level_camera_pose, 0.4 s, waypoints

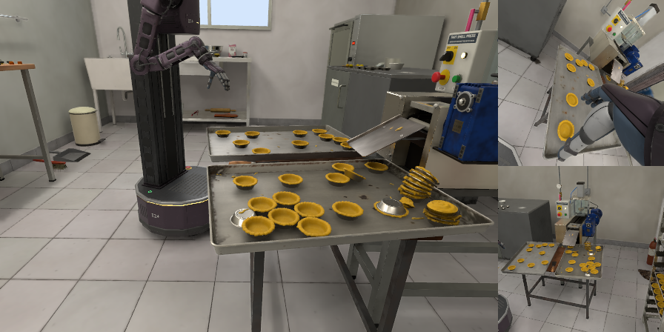R -139 147 1345, 0 100 0, 93 0 -36, 81, tips 13 -10 103, 18 89 104, 3 90 105, -11 90 102, -24 88 86. Base. Camera 359, 1 37 93, 100 -2 0
R465537586500600500593500464081t500500500i500500500m500500500r500500500l500500500 B500500500

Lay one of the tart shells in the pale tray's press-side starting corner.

R465537585500600500593500464081 B529545501
